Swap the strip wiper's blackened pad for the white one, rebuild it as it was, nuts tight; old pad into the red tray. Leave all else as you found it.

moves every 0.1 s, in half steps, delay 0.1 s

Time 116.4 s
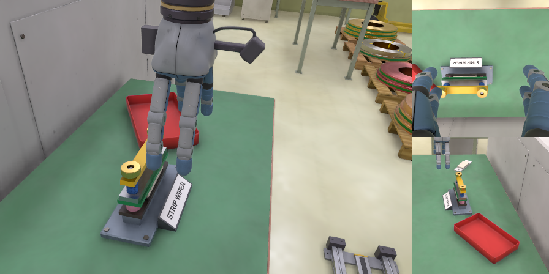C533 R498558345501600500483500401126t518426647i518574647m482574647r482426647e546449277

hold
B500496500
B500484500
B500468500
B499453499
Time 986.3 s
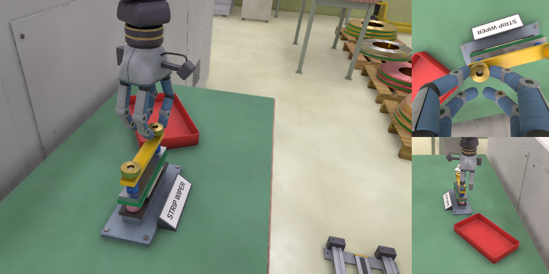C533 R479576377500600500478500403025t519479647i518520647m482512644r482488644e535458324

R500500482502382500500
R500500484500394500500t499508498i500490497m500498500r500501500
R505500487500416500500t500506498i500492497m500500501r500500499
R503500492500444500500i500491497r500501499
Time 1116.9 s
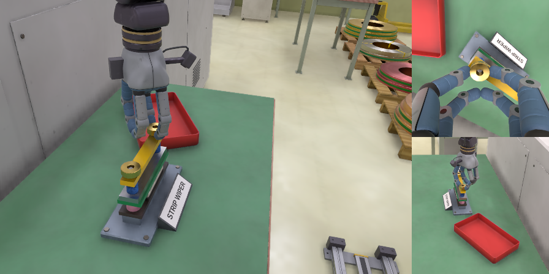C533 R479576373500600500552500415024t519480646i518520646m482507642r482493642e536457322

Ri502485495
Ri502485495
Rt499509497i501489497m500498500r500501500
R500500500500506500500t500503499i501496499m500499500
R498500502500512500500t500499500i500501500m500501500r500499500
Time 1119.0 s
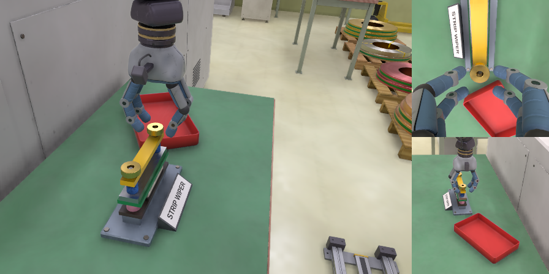C533 R485576380500600500407500536041t519471647i518528646m482528647r482472646e538457325

R513500488500610500500
R511500489498604500500
R505502491498568500500
R502500496500528500500
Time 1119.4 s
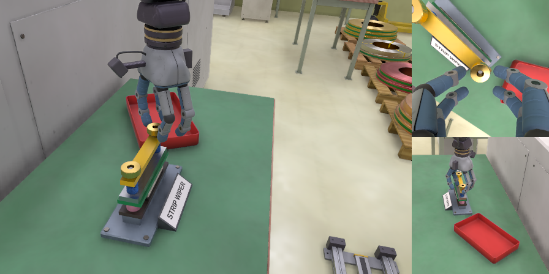C533 R487576378500600500455500589041t519471647i518528646m482528646r482472646e540456324

hold
hold
Rt499502500i500499500m500498500r500501500
Rt499506500i500496500m500495500r500505500
Ri500492500r500508500
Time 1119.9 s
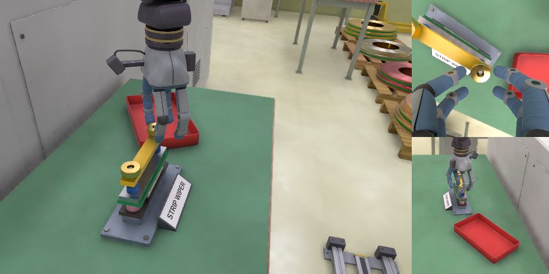C533 R487576378500600500460500592039t519472647i518528646m482527646r482472646e540456324

Rt500505500i500494500m500495500r500504500
Rt500505500m500495500r500505500
Rt500505500i500499500m500495500r500504500
Rt500502499i500497499m500497499r500503499
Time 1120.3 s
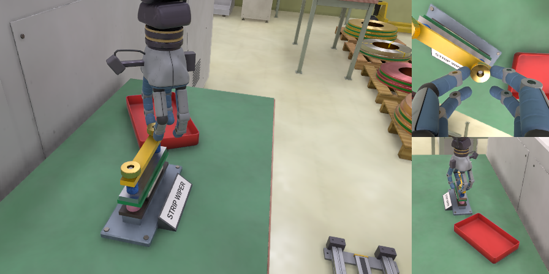C533 R487576378500600500460500591028t518479647i518522646m482521646r482479646e540456324

Rt500506497i500490497m500492497r500508497
Rt500510496i500484495m500487495r500513495
Rt500511496i500483494m500488495r500513495
R500500500500498500500t500512496i500483494m500491497r500510497
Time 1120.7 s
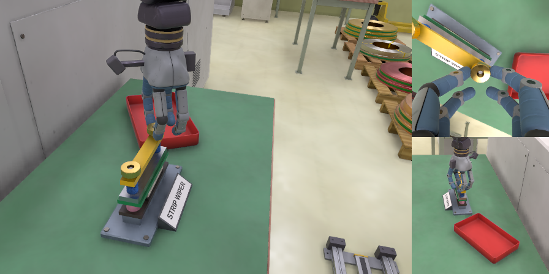C533 R487576378500600500460500591025t518480646i518521646m482511643r482489643e540456324

R500500502500490500500
R500500504500478500500
R497500506500460500500
R495500507500440500500
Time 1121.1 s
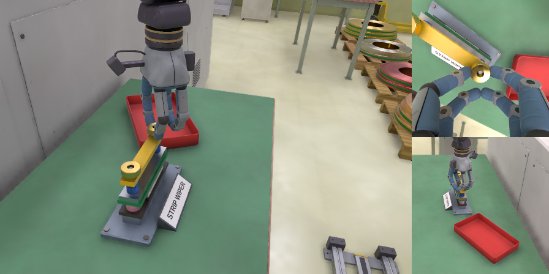C533 R487576378500600500453500588024t518480646i518520646m482507642r482494642e540456324

R491500509500416500500
R487498510500396500500
R485498508502386500500
R485498508502384502500
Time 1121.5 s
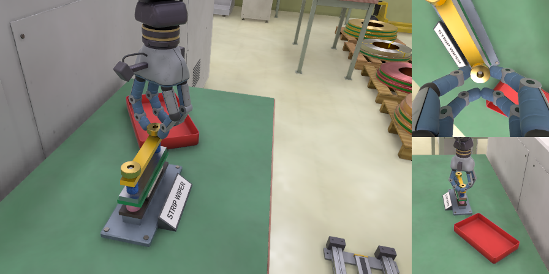C533 R485576379500600500414500551023t519480646i518520646m482507642r482494642e538457325

R484500502500386502500
R482500500502386500500
R482500498502384500500
R483500496502384502500i501485495r500501499
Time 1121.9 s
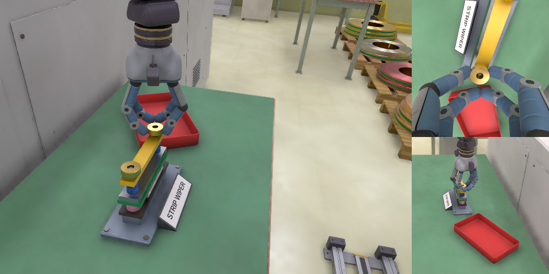C533 R482576380500600500406500465023t519480646i518519646m482507642r482494642e536458326

R485498492500384502500
R486498487502384500500
R490500483502384500500
R492500483500386502500i501485495m500499500r500501500
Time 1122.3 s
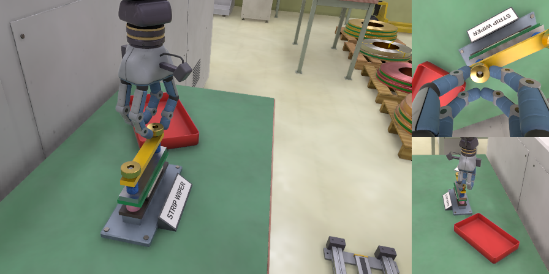C533 R479576378500600500461501408024t519480646i518520646m482507642r482493642e535458324

R500500482500386500500i501485495
R500500482500388502500i501485495r500502500
R502500486500406500500i501485495
R505500489500430500500t499512496i502486495r500501499
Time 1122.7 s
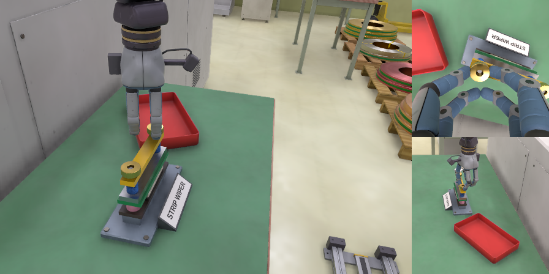C533 R479576375500600500528500404024t519480646i518520646m482507642r482493642e536457323

R503500494500460500500t499511496i502486495
Rt499510497i502488496m500501500r500499500
R500500500500496500500i502487496m500501500
Rt500511497i502487496m500499500r500500501
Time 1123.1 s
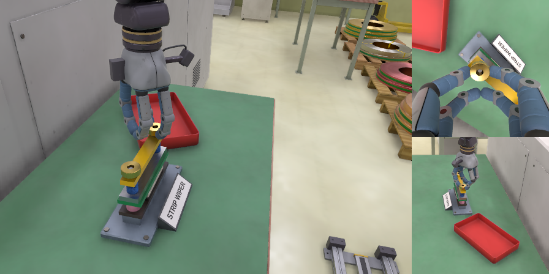C533 R480576373500600500558500418024t519480647i518520646m482508642r482493642e536457322

Rt500511496i502487495r500501500
R500500500500502500500t500508498i501490497m500499500r500501500
R500500500500506500500t500503499i501496499m500501500
R500500500500514500500t499500500i500501500r500500499
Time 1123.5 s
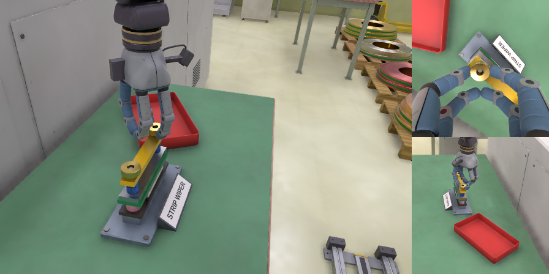C533 R479576373500600500557500418024t519480647i518520646m482507643r482492643e536457322

R498500504500528500500t500499500m500502500r500499500
R497500506500544500500i500501500r500498500
R497502510500572500500t500499499i500501500m500502500
R498500514500598500500t500497499i500503499m500504500r500496500
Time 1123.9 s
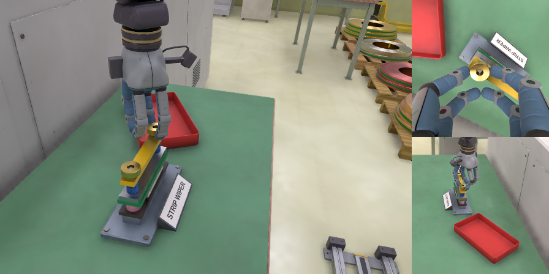C533 R479576374500600500541500409028t519478647i518522646m482509643r482492642e536457323

R500500518498614500500t500494499i500507500m500511502r500489502
R502500518498616500500t500493500m500514503r500485503
R506502515498616500500t500497500i500504500m500514503r500486503
R510500515500616500500i500501500r500490502
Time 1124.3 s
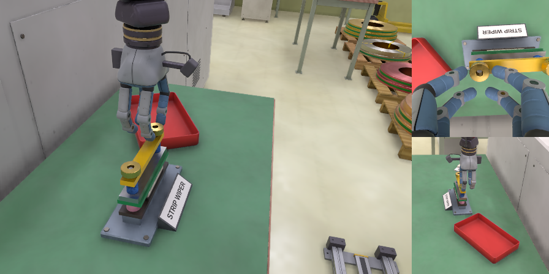C533 R479576377500600500470500405038t519472646i518527646m482518644r482483644e535458324

R514500513500616500500m500506501
R515500510498616498500m500503501r500496501
R515500506498616500500
R517500504498616500500
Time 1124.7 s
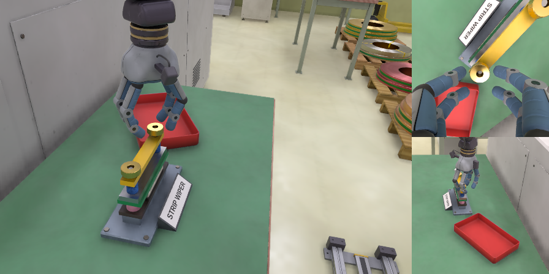C533 R482576380500600500406500466040t519472646i518528646m482527646r482473646e537458326

R518500500500616500500
R518502498498616498500
R515500492498616500500
R513500490500616500500
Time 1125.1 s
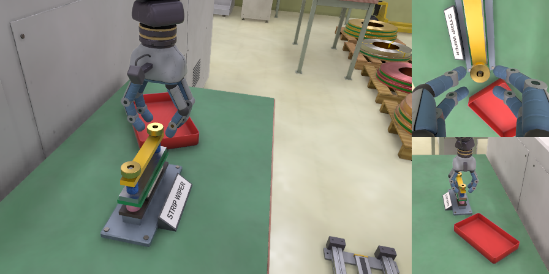C533 R485576380500600500407500536040t519472646i518528646m482528647r482472646e538457325

R511500487500616500500
R508500485498616500500
R506500483498616500500
R502500482498616498500
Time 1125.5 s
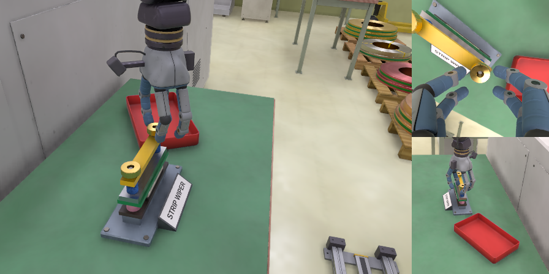C533 R487576377499600500462500592040t519472646i518528646m482528647r482472646e540456324

R500500482500616498500
R496500482500616500500
R492500485500616500500
R488500487498616500500
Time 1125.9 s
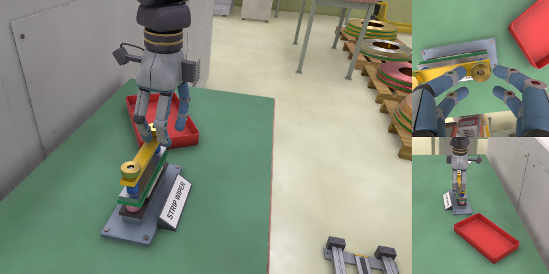C533 R487576373500600500550500587040t519472646i518528646m482528647r482472646e540455321

R487500489498616500500
R485500492498616500500
R483502496500616500500
R482500498500616500500
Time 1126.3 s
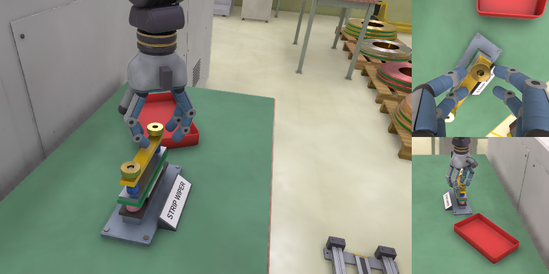C533 R484576371500600500597500523040t519472646i518528646m482528647r482472646e539455321

R482500502498616500500
R484500504498608500500
R490500503500570500500
R496500500500528500500
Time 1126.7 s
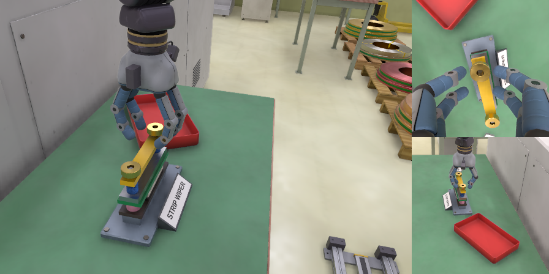C533 R481576372500600500586500449040t519472646i518528646m482528647r482472646e537456321

hold
hold
R500500500500500500500t500501500i500499500m500498500r500501500
Rt500505500i500496500m500495500r500505500
Rt500508500i500492500r500508500
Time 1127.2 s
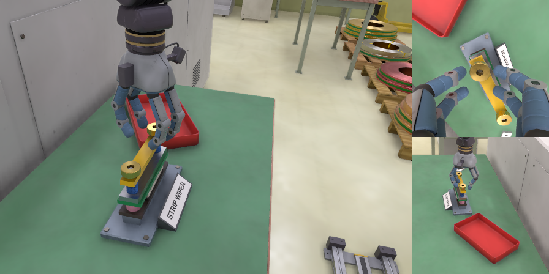C533 R481576372499600500583501445039t519472646i518527646m482527647r482472646e537456321

Rt500504500i500496500m500495500r500504500
Rt500504500i500496500m500495500r500504500
Rt500504500i500496500m500495500r500504500
Rt500502499i500496499m500497499r500504499
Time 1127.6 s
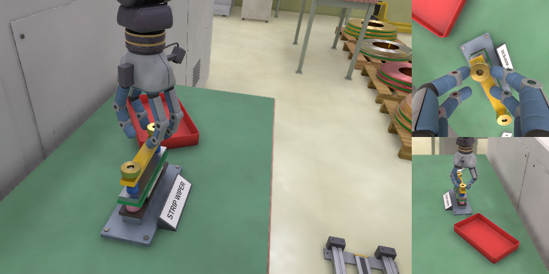C533 R481576372500600500583501445028t519478646i518522646m482521647r482478646e537456321

Rt500506498i500490497m500492497r500509497
Rt500510496i500485495m500487495r500513495
Rt500511496i500484494m500488495r500512495
Rt500512497i500483495m500490497r500510497
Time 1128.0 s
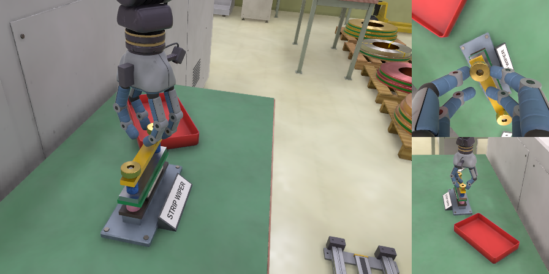C533 R481576372500600500583500445025t519479646i518520646m482511643r482489643e537456322

R502500500500490500500r500505499
R504500500500478500500
R506500497500458500500t500512496i500483494
R508500497500440500500t500510496i500485495m500499500r500501500
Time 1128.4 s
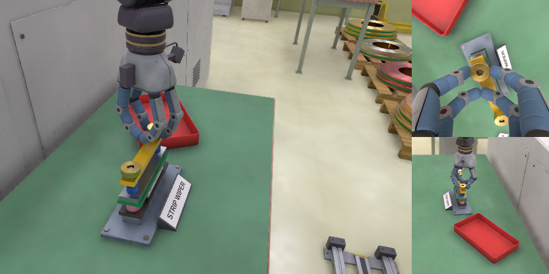C533 R481576372500600500589500454024t519480647i518520646m482507642r482493642e537456321

R512500497502414500500t499509497i500488496m500502501r500499501
R516500498502394500500t499507497i500489496m500503501r500497501
R518500502502384500500t499507498i500490497m500504501r500496501
R517500506500382500500t500506498
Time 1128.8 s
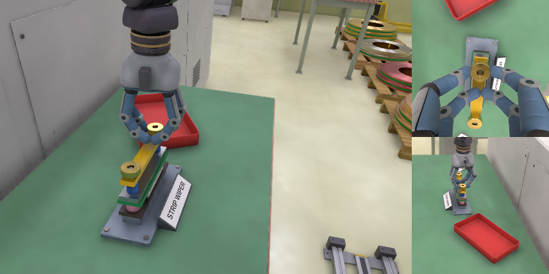C533 R484576371500600500599500514024t519480646i518521647m482509643r482492643e539455321

R515498510500380500500t500507498i500488496m500501500r500499500
R514500513500380500500t499510497i500485495m500497499r500503499
R510500515502380500500i500484494m500495498r500505498
R506500515502382500500t499510496
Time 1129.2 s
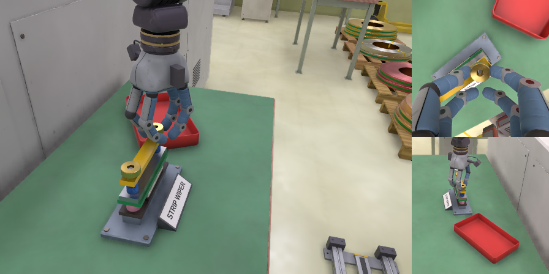C533 R487576373500600500557500582025t519480647i518521647m482509643r482491643e540455322

R504500518500382502500t500508497i500487496m500501500r500501500
R500500518500382500500i500488496m500502501r500498501
R500500516500380500500
R496498515502380500500t499507498i500490497m500502501r500497501
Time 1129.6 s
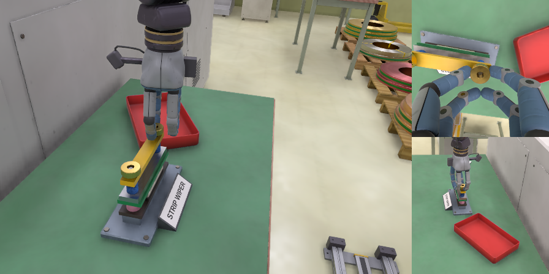C533 R487576377500600500478500598024t519480646i518520646m482509643r482492643e540456324

R491500513502380500500t499508497i501487496m500499500r500499500
R489500513502380500500r500501499
R485500510500382500500i501487496m500499500r500501500
R483500508500382500500t499509497i501486495m500499499r500502499
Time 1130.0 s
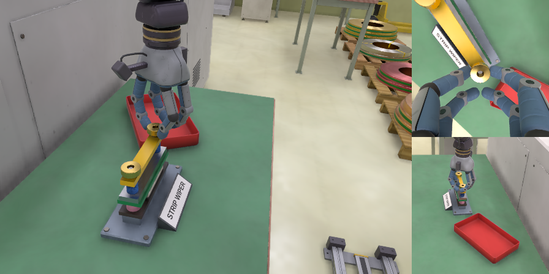C533 R485576379500600500413500549024t519480646i518521646m482508643r482491643e538457325

R482500502500380500500t499508498i501487496r500501500
R482500498502380500500t499507498i501488496m500502500r500499500
R482498498502382502500t499508497i501488496m500501500r500500501
R483500494500382502500t499508497i501490497m500502501r500498501
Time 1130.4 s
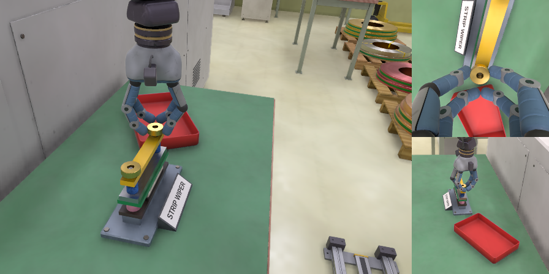C533 R482576380500600500405500469024t519480647i518520646m482509642r482492643e536458326

R485500492500380502500t499507498i501492497m500503501r500497501
R486500487502380500500t499509497i501490497m500501501r500499500
R492498483502382500500t500508498i501490497
R492498483502382500500t500510497i501488496m500498499r500503499
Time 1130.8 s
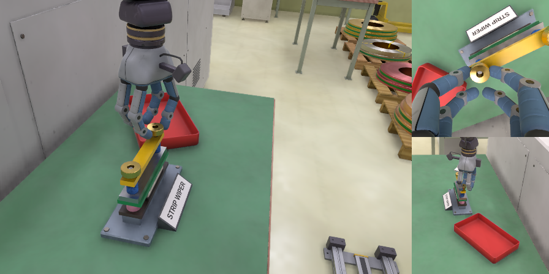C533 R479576378500600500458500409024t518479647i518520646m482511643r482490643e535458325

R498500482500382500500t500506498i501493498m500503501r500498501
R500500482500384502500t499507498i501492498m500501501r500499501
R504500485500404500500t499506498i501494498m500504501r500496501
R505500489500428500500t499506498i501494498m500502501
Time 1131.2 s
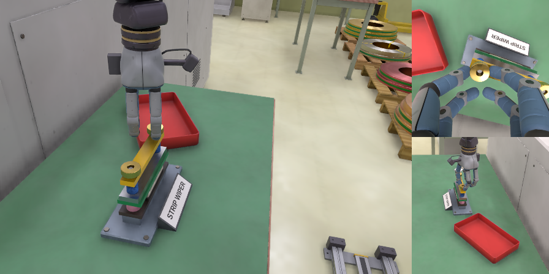C533 R479576374500600500536500407025t519479647i518520646m482512644r482489644e536457323

R501500494500460500500t499507498i501492498m500501500r500499500
Rt500506498i501493498m500501500r500499500
Ri501493498
Rt500507497i501491497m500498499r500502499
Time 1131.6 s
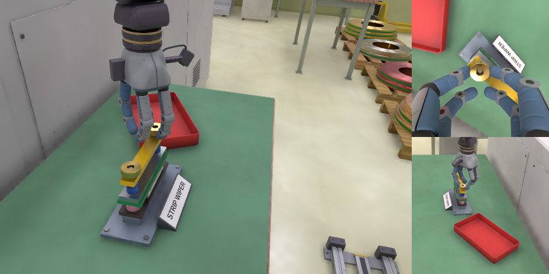C533 R480576373500600500558500418025t519479647i518520646m482513644r482487644e536457322

Rt500506498i501493498
R500500500500506500500t500502500i500497500m500499500r500501500
R498500500500514500500t500499500i500501500m500501500r500499500
R498500504500528500500m500502501r500498501
R497500506500544500500t500499500i500501500m500503501r500497501
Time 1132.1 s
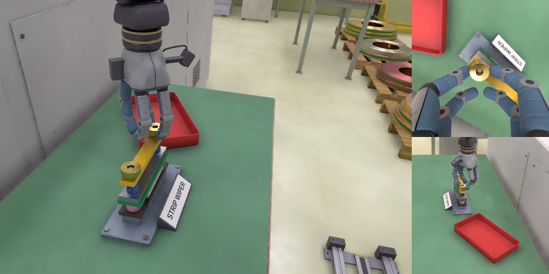C533 R479576373500600500549500413028t519478647i518521647m482513644r482488644e536457322

R497500510500570500500t500499500i500501500
R498500514500594500500t500497500i500503500m500504500r500496500
R500500516498606500500t500493500i500507500m500510501r500490501
R502500516498608500500t500495500i500506500m500511502r500488502
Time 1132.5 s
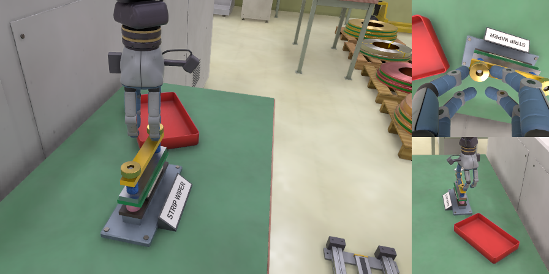C533 R479576376500600500502500400031t519476647i518523647m482516645r482485644e535458323

R506502515498608500500m500510502r500490502
R508502515500608498500m500506501r500493501
R512500513500610498500t500501500
R513500511500610500500m500502500
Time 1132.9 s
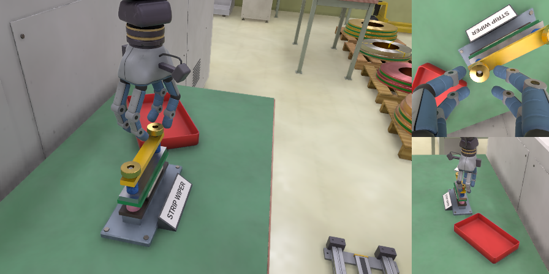C533 R480576379500600500426500433041t519471647i518528647m482527646r482473646e536458325

R515500508500608500500
R515500504498608500500
R516500500498608500500
R516500498500610500500
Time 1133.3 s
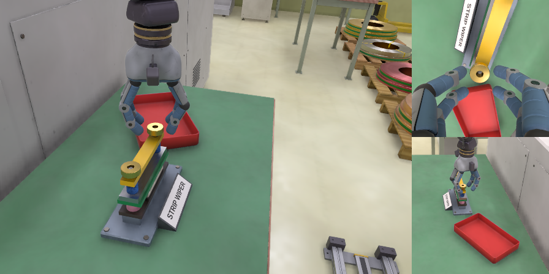C533 R483576380500600500400500494040t519472647i518528647m482528646r482472646e537458326

R516500496500608500500
R515500494498608500500
R513500490498608500500
R509500489500602500500
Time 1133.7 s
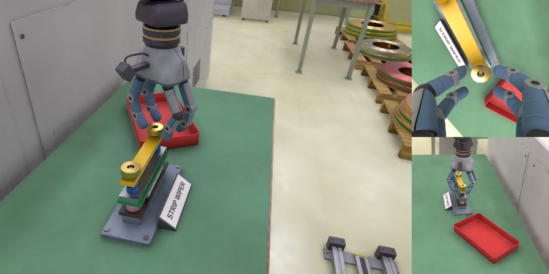C533 R487576379500600500430500571040t519472647i518528647m482528646r482472646e539456325

R505500491500566500500
R504500496500528500500
hold
R500500500
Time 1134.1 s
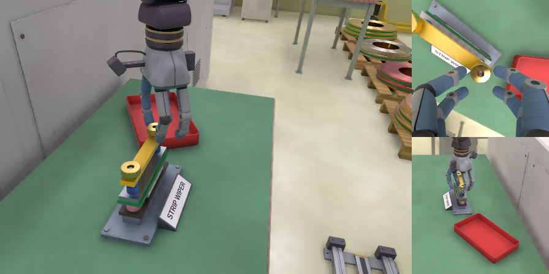C533 R487576378500600500454499589040t519472647i518528647m482528646r482472646e540456324

Rt500503500i500498500m500498500r500501500
Rt500506500i500495500m500495500r500505500
Rr500508500
Rt500506500i500495500m500495500r500504500
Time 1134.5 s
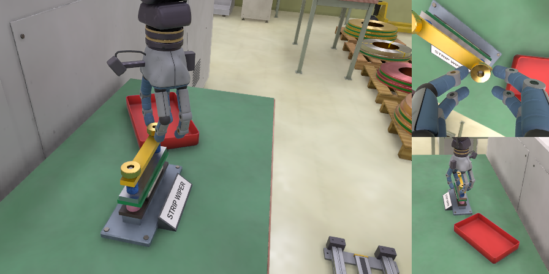C533 R487576378500600500454499589032t519477647i518525647m482524646r482476646e540456324

Rt500505500i500495500m500495500r500504500
Ri500495500m500495500r500504500
Rt500504499i500496499m500497499r500504499
Rt500508497i500490496m500492497r500509497
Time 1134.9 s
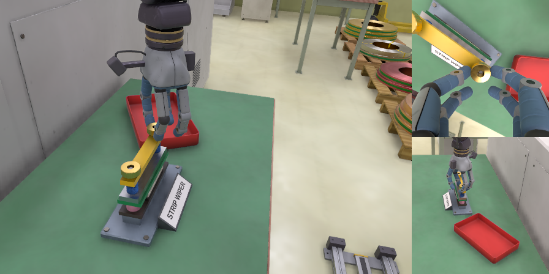C533 R487576378500600500454499589026t519480647i518522647m482519646r482481646e540456324

R500500500500498500500t500512495i500484494m500487495r500513495
R500500502500490500500i500484494r500512495
R498498504500480500500t500513495i500482494m500490497r500510497
R497498506500460500500m500496499r500505499
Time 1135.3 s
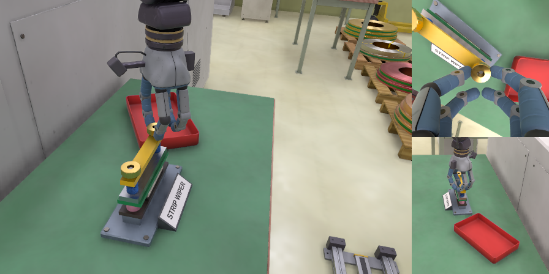C533 R487576378500600500448500585024t519481647i518521646m482507642r482493641e540456324

R493498507500440500500t499512496i500484495m500499500r500501501
R489498509500416500500t499510497i500487496m500501501r500498501
R487500510500398500500t499508498i500489497m500503502r500496502
R485500510502390500500t499507498i500492498m500505502r500495502
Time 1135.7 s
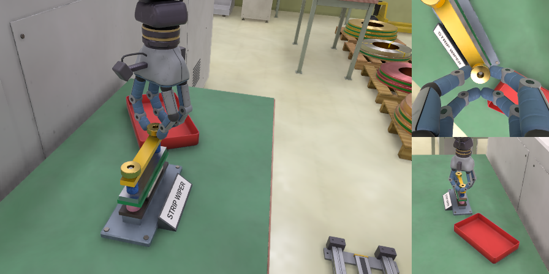C533 R485576379500600500411500546023t520481647i518520646m482508643r482492643e538457325

R485498508502388502500t499506498i500494498m500507502r500494502
R484500500502388500500t499505499i500496499m500507502r500494502
R484500500502388500500i500497499r500495501
R481500496500388500500m500504501r500496501
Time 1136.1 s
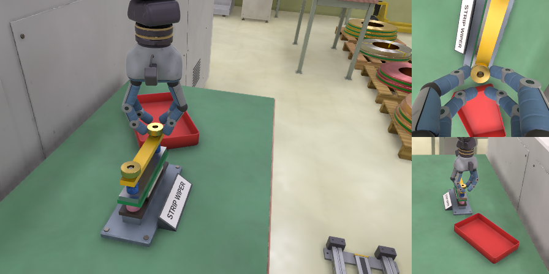C533 R482576380500600500404500470025t519480648i518521647m482515645r482486645e536458326

R485500492500388502500t499505498m500501500r500498500
R484500488500388502500m500501500
R488500485502388500500t499506498i501495499m500499500r500501500
R490500485502388500500t500509497i501492498m500496499r500504499
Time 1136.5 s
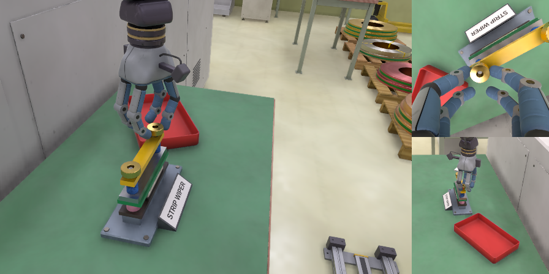C533 R479576378500600500453500412026t519479647i518521646m482517646r482484645e535458325

R496500482500388500500t500513496i501488496m500491497r500509497
R500500482500388500500t500513495i500486495m500491496r500509496
R500500482500390502500t499511496i500488496m500495498r500505498
R502500484500408502500t499509497i501490497m500501500r500499501
